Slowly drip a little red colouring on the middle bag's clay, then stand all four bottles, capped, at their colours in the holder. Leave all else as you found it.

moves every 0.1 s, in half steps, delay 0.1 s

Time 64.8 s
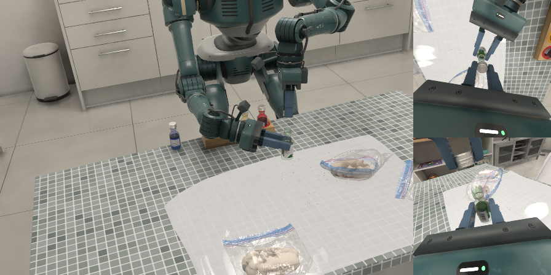C529 R540663525594526479482487403030e472652610 L539644528493599488504512599023e586599596

hold
hold
hold
hold
hold
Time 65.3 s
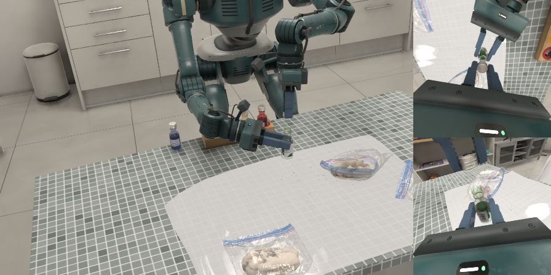C529 R540663525594525479482487403030e471652610 L539645528493599488504513599023e586600596

hold
hold
hold
hold
hold
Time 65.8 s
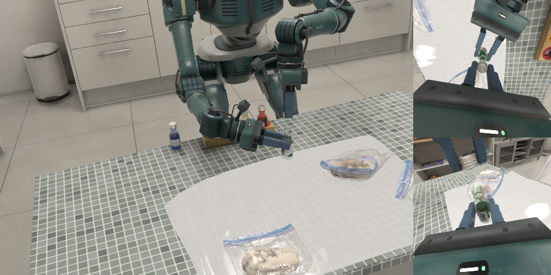C529 R540663525594525479482487403030e471652610 L539645528493599488504513599023e586600596

hold
hold
L500506500
L500514500
L500524498
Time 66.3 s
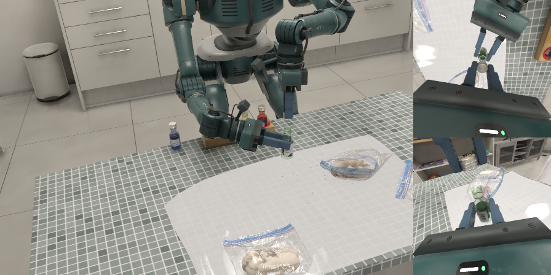C529 R540663525594525479482487403030e471652610 L539645528493599488504513599023e586600596

L502528498
L500526498
L500522498
L500520498498500500500
L500516498
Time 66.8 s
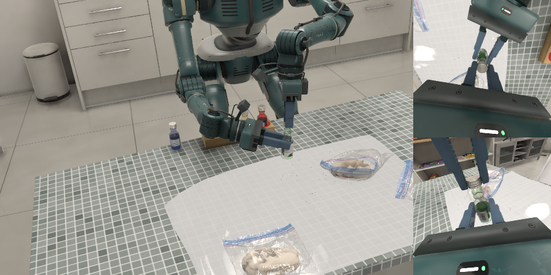C529 R540663525594525479482487403030e471652610 L539652528493599488504513599023e585603597

L500514498
L500510500500506498500
L500504500497540494500
L500502500493576491500
L500502500491596487500e504490496
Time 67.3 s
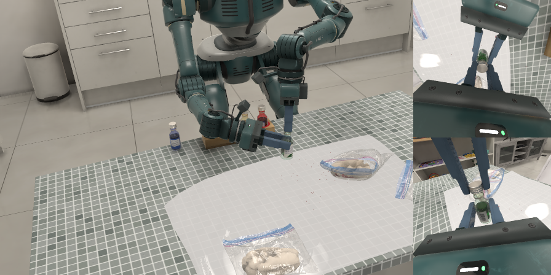C529 R540663525594526479482486403030e471652610 L539654528493599488523514596023e585604597

L500504500491600487500
L500504500493598487500
L500504500493598487500
L500502500491600487500
L500504500491598487500e506490499
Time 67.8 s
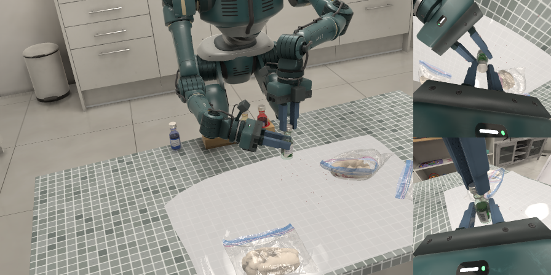C529 R540663525594526479482486403030e471652610 L539654527493599488591512540023e585602596

L502504502493600487500
L502504502493600487500
L502504500491598487500
L500504500491600487500
L502504500490600485500
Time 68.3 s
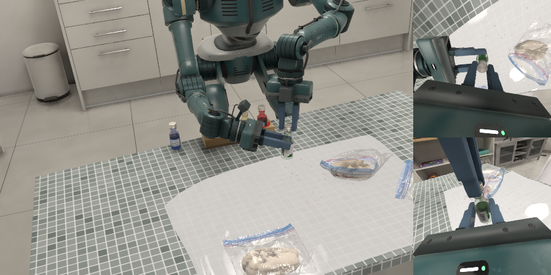C529 R540663525594526479482486403030e471652610 L539654527492599487588501452023e586600596

L502504502490600485500e504494498
L502504502493598487500
L502504500493598487500
L502504500490598485500
L502504500490600485500e504490500
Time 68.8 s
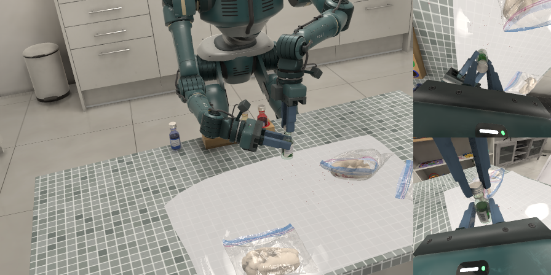C529 R540663525594526479482486403030e471652610 L539654528492599488515489402023e586599596

R498498500 L502504500491598487500
L502504500491598487500
L502504500490600485500
L502504500490600485500
L502504500491600487500
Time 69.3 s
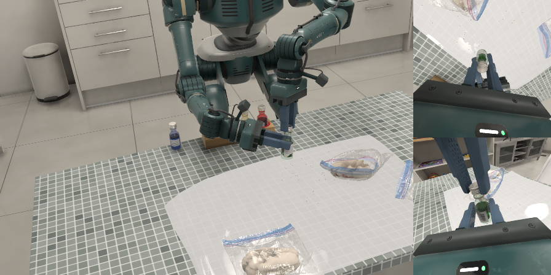C529 R540663525594526479482486403030e471652610 L539654528493599488431486429023e586598596

L502504500491598487500
L502504498491600487500e502492500
L502504498491598487500
L502504498491600487500
L502504500491592487500
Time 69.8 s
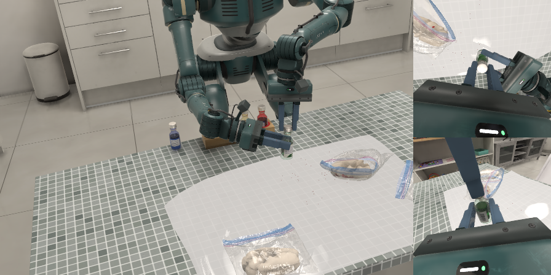C529 R540663525594526479482486403030e471652610 L539655528493599488401494512023e586597596

L502504500493560491500
hold
hold
hold
L500502498500500500510
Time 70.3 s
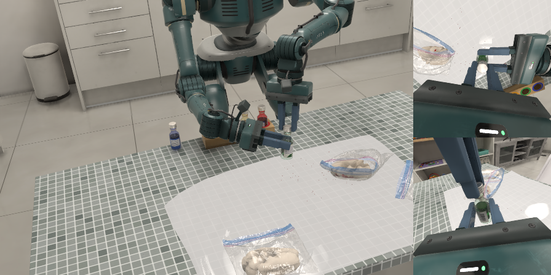C529 R540663525594526479482486403030e471652610 L539655528493599487411499546023e587597596

hold
L500502500
hold
L500500500500488502500
L500500500503446506500
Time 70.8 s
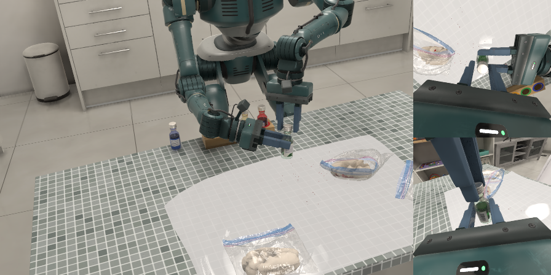C529 R540662525594525479482487403030e471652610 L539655528493599488411499545033e587597596

L500500500507410511500e500498500
L500500500510394515500
L500498500509392513500
L500500500509390513500
L500500500507390513500
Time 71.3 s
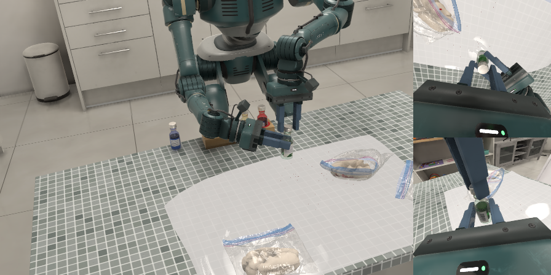C529 R540663525594525479482487403030e471652610 L539655528493599488408489462033e586597596

L500500500507392513500e502502502
L500500500510392515500
L500500500510392515500
L500502500509392513500e498500500
L500500500507390513500
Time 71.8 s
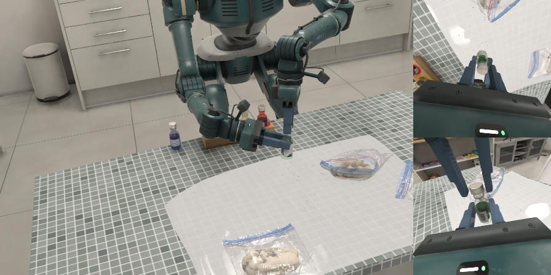C529 R540663525594525479482487403030e471652610 L539655528493599488484487402033e586599596

L500498500507390513500
L500500500510390515500
L500500500510392515500
L500500500510392515500
L500500500507404513500e502498500
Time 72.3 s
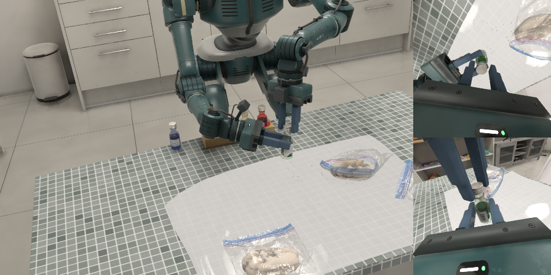C529 R540663525594525479482487403030e471652610 L539655528493599488576497435033e586600596

L500500500505444506500
hold
L500502500500498500500
L500500500500500500467
hold
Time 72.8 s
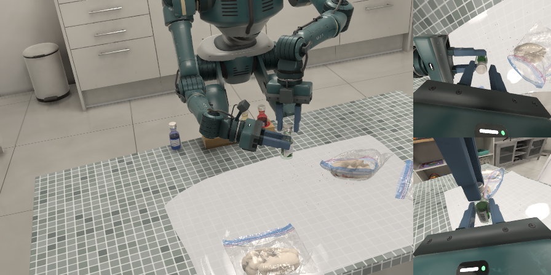C529 R540663525594525479482487403030e471652610 L539655527493599488594502465033e586600596

hold
hold
L502500500498510500500
L502500500496542496500
L502500500495570490500
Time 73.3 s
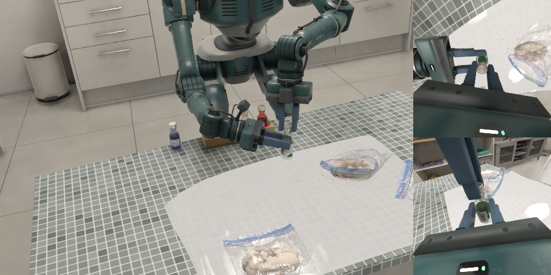C529 R540663525594526479482487403030e471652610 L539655528492599487591502458023e586600596

L500500500493582489500
L500500500493584489500
L500502500493584489500
L500500500493584489500
L500500500493586489500
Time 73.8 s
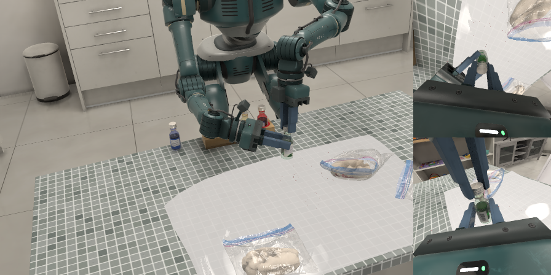C529 R540663525594525479482487403030e471652610 L539655528492599488537491407023e586600596

L500500500493584487500e500488498
L500500500493586487500
L500500500493586489500
L500500500493584489500
L500500500493584489500
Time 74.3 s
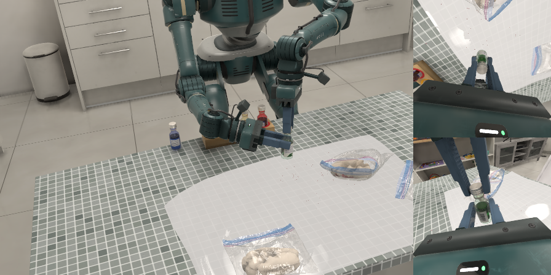C529 R540663525595525479482486403030e471652610 L539655527493599488459486410023e586598596

L500500500493584489500
L502500500491586489500
L502500500491584489500e506492499
L502502500493584487500
L500500500493584487500
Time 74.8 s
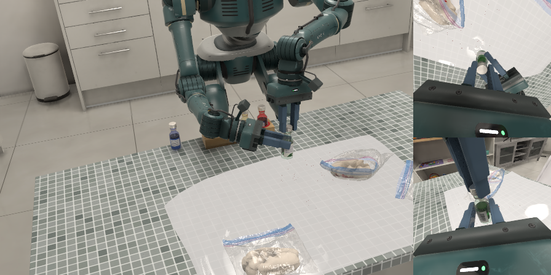C529 R540663525594525479482486403030e471652610 L539655527493599488407489465023e586598596

L500500502493586489500
L502500502493588489500
R500500500500500500500 L500500500502476502500
R500500502
hold
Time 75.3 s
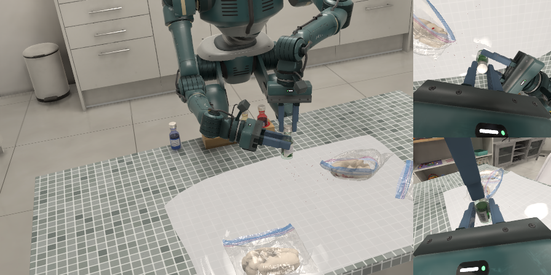C529 R540663525594525478481487403030e471652611 L539655528493599488400493496023e586597596

hold
hold
R500500502498500500520
hold
hold
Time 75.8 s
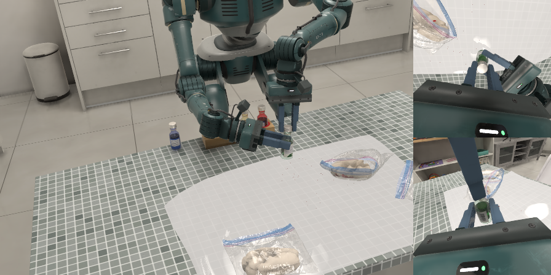C529 R540663525594525479482486403035e471652610 L539655528493599488401493493023e586598596

hold
hold
R494498501
R486496504
R469492507 L498498502
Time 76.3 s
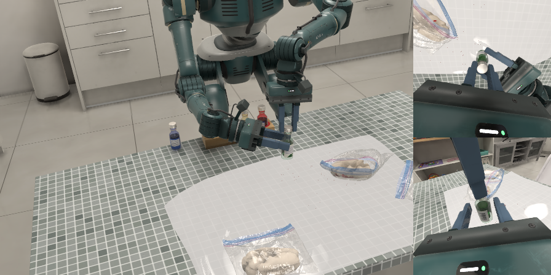C529 R539662525594525478481486403050e471652611 L539655527493599488401493492023e585598596

R453488513502498502500 L496498504500502500500
R434486521503496510500 L486496518500510498500
R417484531506492515497 L471492533502520496500
R404486543506488519500e433500511 L457488551504528496500e506490499
R397490551509486523500e429498514 L449484566503536494500
